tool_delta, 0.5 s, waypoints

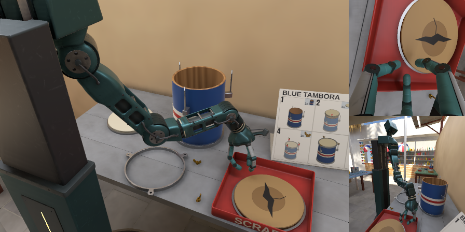R 244 769 798, 17 90 -39, -62 -21 -76, 37, tips 0 -25 152, 26 15 152, -22 12 152. Base. Camera 831, -2 55 83, 100 4 0

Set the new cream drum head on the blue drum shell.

R504503489500500500496t500500500i495497500m500500500 B500500500
